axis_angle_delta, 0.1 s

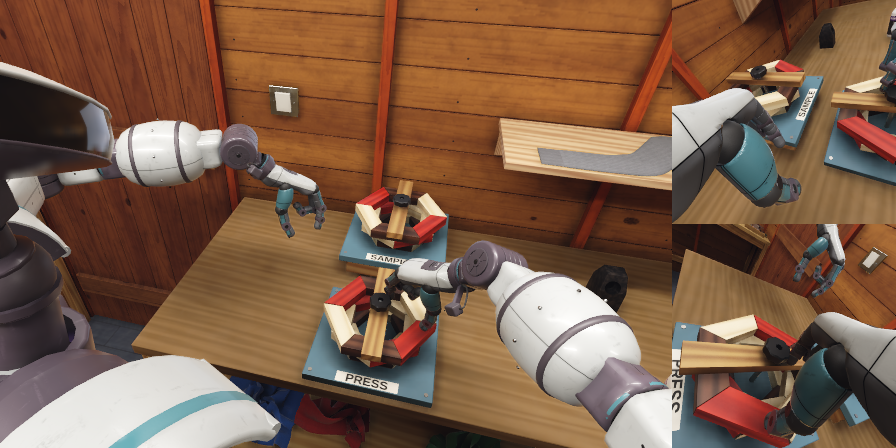R 615 -101 131, 2 14 -99, 16 98 14, 51, tips 21 11 153, 20 109 154, 8 55 93. L 644 224 182, -11 -24 -96, -90 43 -1, 32, tips 21 -22 153, 22 -94 155, 8 -54 93. Base. Camera 3 -376 839, 63 49 -60, 62 -78 1

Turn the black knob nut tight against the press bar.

right position: -2.2 -1.5 0.0; rotation: -0.70 -0.14 0.70 0.2; gripper: 4.9; thumb: 0.0 0.0 0.0; index: 0.1 -0.4 0.1; middle: 0.0 0.0 0.0
left position: 0.0 0.0 0.0; gripper: 3.2; thumb: 0.0 0.0 0.0; index: 0.0 0.1 0.0; middle: 0.0 0.0 0.0
base: 0.0 0.0 0.0
